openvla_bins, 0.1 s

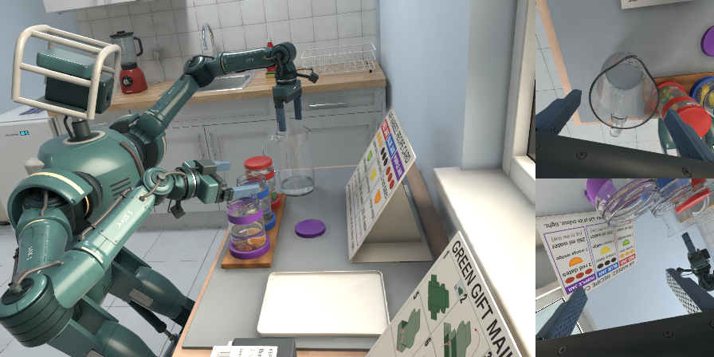R -66 -3 1000, 76 -9 64, -60 -47 65, 104. L 72 -179 1381, 12 91 39, -45 40 -80, 110. Base. Camera 637, -12 -91 -39

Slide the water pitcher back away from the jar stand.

128 128 128 128 128 128 242 128 128 128 128 128 128 254 128 128 128
